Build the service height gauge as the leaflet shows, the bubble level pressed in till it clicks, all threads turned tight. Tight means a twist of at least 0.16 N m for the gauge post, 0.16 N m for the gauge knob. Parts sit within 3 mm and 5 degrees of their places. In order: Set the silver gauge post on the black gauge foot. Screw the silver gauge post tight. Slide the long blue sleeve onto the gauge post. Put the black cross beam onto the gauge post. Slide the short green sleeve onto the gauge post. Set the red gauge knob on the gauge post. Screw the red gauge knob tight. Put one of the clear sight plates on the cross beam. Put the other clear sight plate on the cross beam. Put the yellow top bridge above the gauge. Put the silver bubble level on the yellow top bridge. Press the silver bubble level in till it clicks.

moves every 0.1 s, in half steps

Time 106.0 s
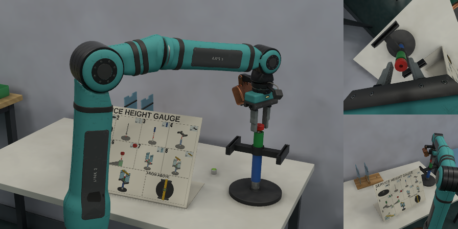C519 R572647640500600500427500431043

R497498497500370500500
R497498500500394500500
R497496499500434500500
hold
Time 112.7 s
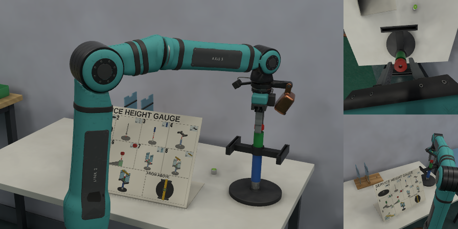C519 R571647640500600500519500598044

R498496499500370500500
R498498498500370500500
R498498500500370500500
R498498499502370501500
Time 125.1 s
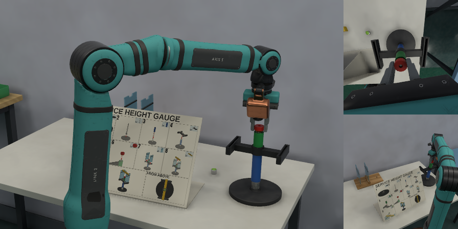C519 R571648640500600500594500465031

R497498499
hold
hold
hold
R497498499500500500512
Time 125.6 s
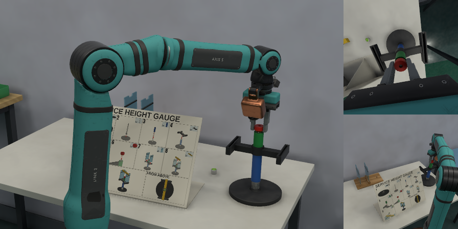C519 R571648640500600500589500454031

hold
hold
hold
R497496499500476500500
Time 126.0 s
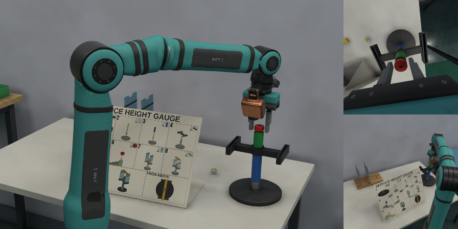C519 R571648640499600500589500454043

R497496499500436500500
R497496499500396500500
R497498499502376499500
R498498498502370498500
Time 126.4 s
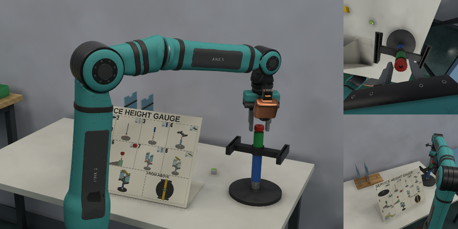C519 R571648640499600500599501511043

R498498498500370498500
R496496499500370498500
R496496500500370500500
R497498501500370500500
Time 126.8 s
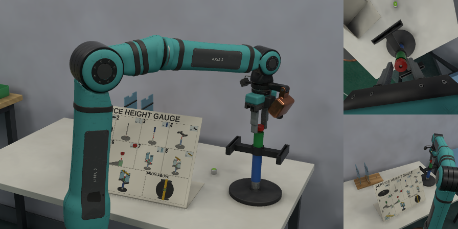C519 R571648640500600500563500578043

R499498499500370500500
R499498498500370500500
R497496499502370499500
R498496498502370500500
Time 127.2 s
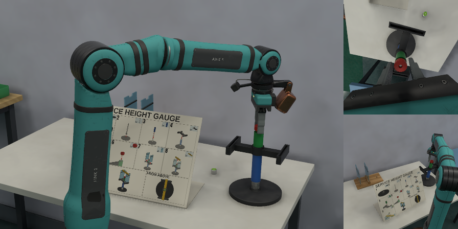C519 R571648640500600500490500600043

R496496498502370500500
R498498498500372500500
R498498499501372498500
R498498499501370498500
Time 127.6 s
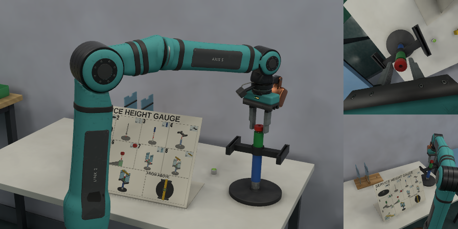C519 R572648640500600500424500565043

R497496500500370500500
R497496499500370500500
R497498499500370500500
R498498498500370500500
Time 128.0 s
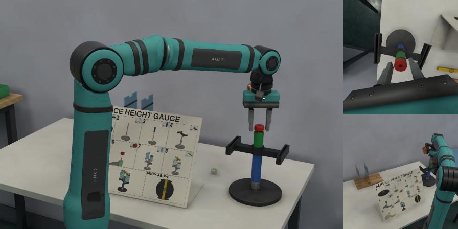C519 R571648640500600500400500492043

R498498498500370500500
R498496500500370500500
R498498499500370500500
R497496498500370500500
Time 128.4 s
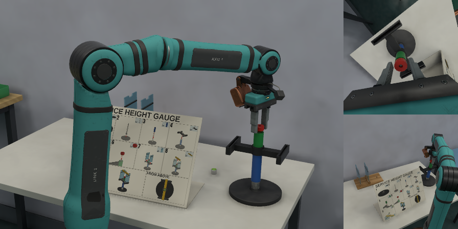C519 R571648640500600500435500424043

R496498499500370500500
R497496500500394500500
R497498499500436500500
R498498499500474500500
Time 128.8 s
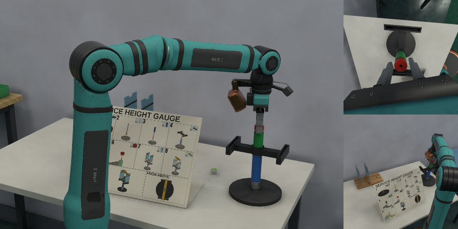C519 R571648640500600500486500401043

R498498498
hold
hold
R498496500500500500460
R498496498500500500460
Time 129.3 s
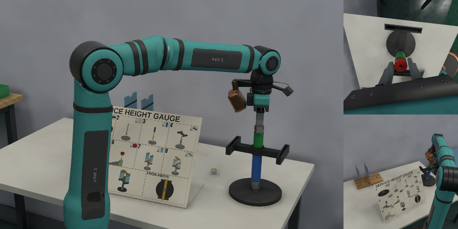C519 R571648640500600500487500401031

R498498498500500500463
hold
R498498498500526500500
R498498500500570500500
R498498500500612500500
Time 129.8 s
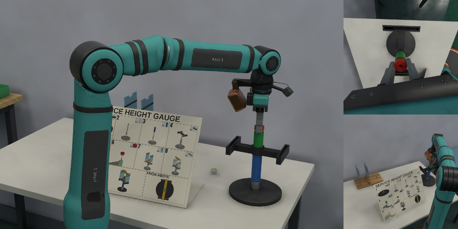C519 R571648640500600500473500404031

R498498499500632500500
R497498499500638500500
R496498498500638500500
R496498499500640500500
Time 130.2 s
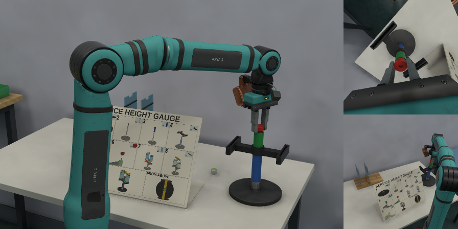C519 R572648640500600500412500452031

R496498498500638500500
R496498499500640500500
R498498498500638500500
R498498498500640500500
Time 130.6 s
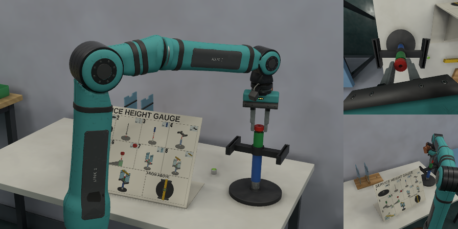C519 R571648640500600500406500533031

R497498499500640500500
R497498499500640500500
R496498498500638500500
R496498499500638500500
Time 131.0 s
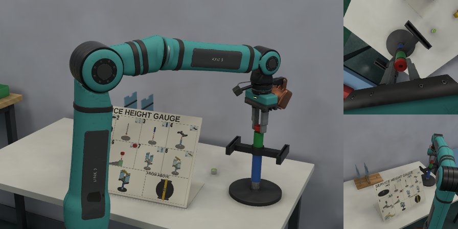C519 R572648640500600500461500592031

R496498498500638500500
R496498499500640500500
R496498500500640500500
R496498499500640500500
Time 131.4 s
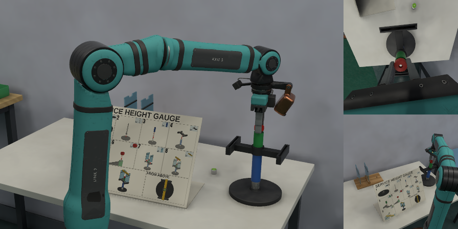C519 R571648640500600500542500591031

R497498499500638500500
R497498500500638500500
R497498500500640500500
R497498501500640500500
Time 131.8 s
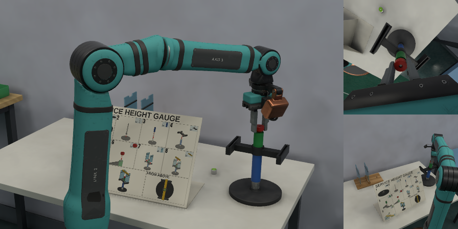C519 R571648640500600500595500531031

R498498499500640500500
R498498500500638500500
R498498498500640500500
R497498499500616500500
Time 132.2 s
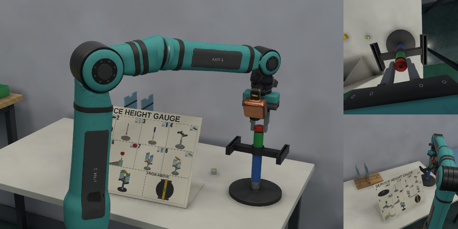C519 R572648640500600500588500452031

R496498497500574500500
R497498500500532500500
hold
hold
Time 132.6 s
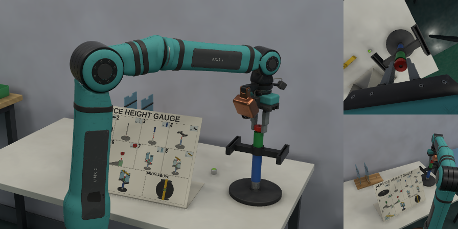C519 R571648640500600500568500427030

hold
R496498499501502499519
hold
hold
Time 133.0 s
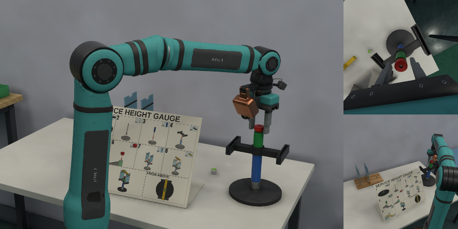C519 R571648640500600500567500426049

R499496499500500500500
hold
hold
hold
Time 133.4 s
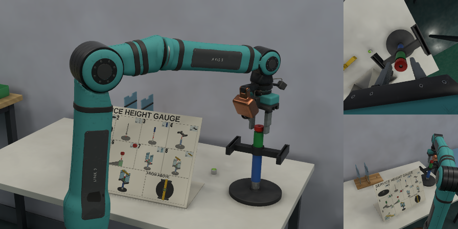C519 R571648640500600500567500426049

R496486499
R497474500
R493458505
R486450512500498500500
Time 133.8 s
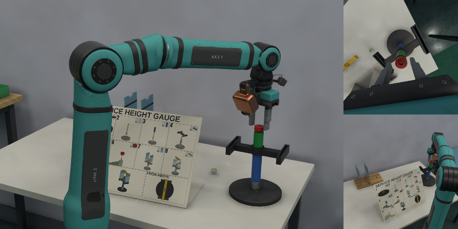C519 R571644640500600500567500426049

R469450534500492500500
R447456558500484500484
R429468582500468500500
R417478596500452500500
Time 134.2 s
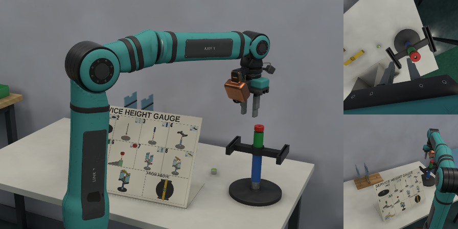C519 R562637651500600499576500434033

R413488600501434501500
R413494603501420502500
R415498598501410502500
R419500595502404499500
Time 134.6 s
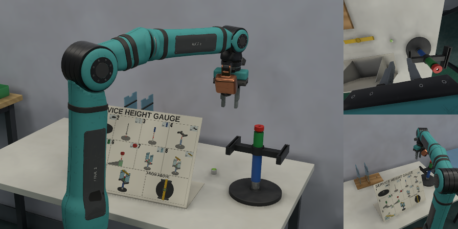C519 R548636668500600499597500476033

R422500589502402499500
R424502586502402500500
R426502586500402502500
R427504588500402502500
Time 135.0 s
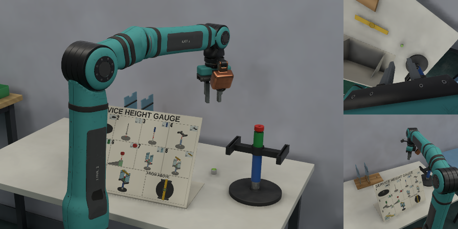C519 R535637683500600499594500534033

R426504587501400502500
R424504587502402501500
R425502585502402501500
R425504586503402500500
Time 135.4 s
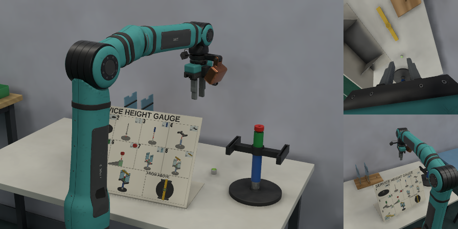C519 R523638698500600499559501581033

R427506587501402502500
R427506586503402501500
R427506587500402500500
R426506586502402499500
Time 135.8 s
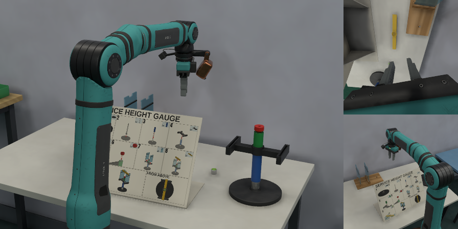C519 R510639713500600499504501600033

R426508585502402500500
R425508586502402502500
R425510588500402502500
R422510592499404502500
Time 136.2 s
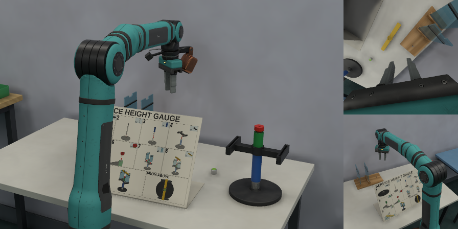C519 R497641729500600499448501585033

R418514598502412501500
R415516599502422501500
R415522599501438501500
R420526594501452502500
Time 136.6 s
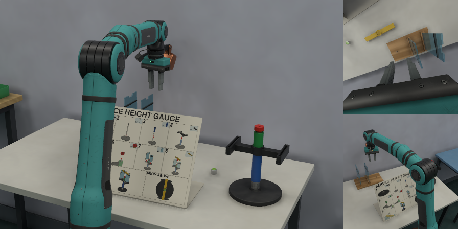C519 R483645746501600499416501554033

R435534579501470502500
R451540559501484502500
R472538533
R488532513
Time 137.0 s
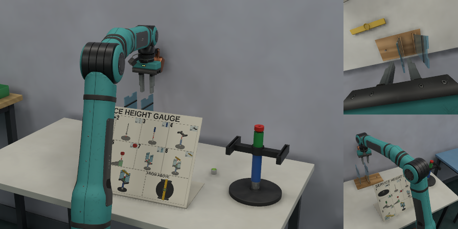C519 R475651756500600499410501544033

R498518501
R501508497
hold
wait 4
R503498496
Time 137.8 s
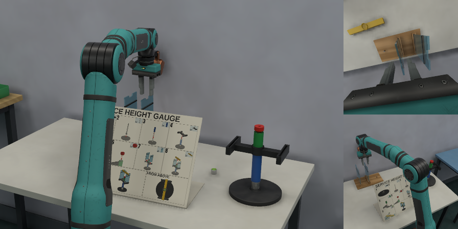C519 R475653756500600500411500545033

hold
hold
hold
R501506497
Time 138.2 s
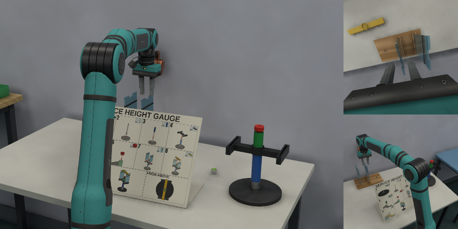C519 R475653756500600500411500545033

R503518496
R503538496502498499500
R503552496
R501550497
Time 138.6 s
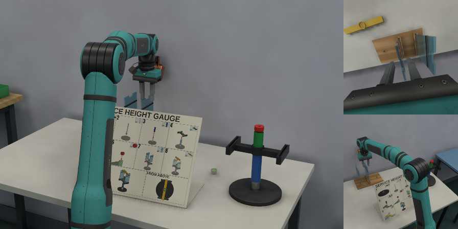C519 R475660756500600500410500544033

R501538497
R502520499
R501510497
hold
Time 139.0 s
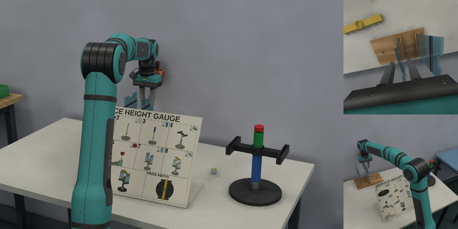C519 R475665756500600500410500544033

hold
hold
R499496498500500500467
hold
hold
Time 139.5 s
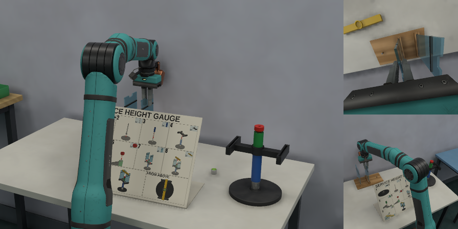C519 R475665756500600500410500544005

hold
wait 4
R501486497
R501472497
R501450497
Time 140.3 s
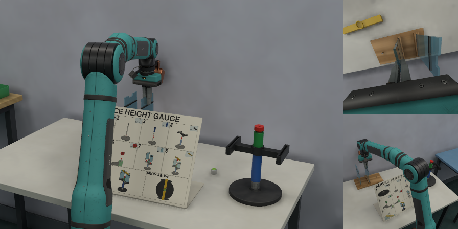C519 R475662756500600500410500544005

R503436496
R515434490
R532442480
R558450463
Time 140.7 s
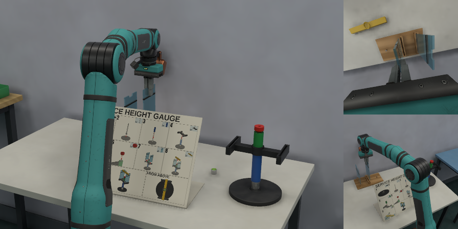C519 R478652754500600500410500544005

R581454447
R597454435
R606458426
R610462424
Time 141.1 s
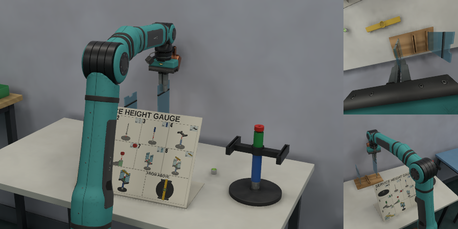C519 R495645743500600500410500544005

R609464422
R609464422
R608466420
R610466419
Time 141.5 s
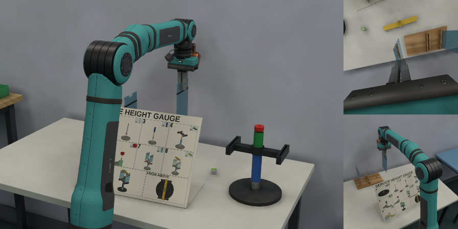C519 R513640730500600500410500544005

R607466418
R606468417
R603470416
R604470413
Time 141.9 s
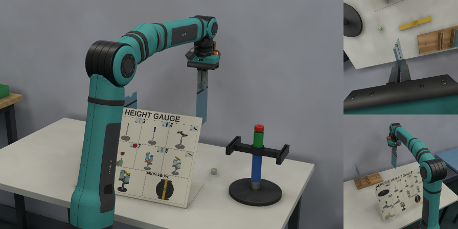C519 R532635716500600500410499544005

R603470414
R602470412
R601470410
R600470409
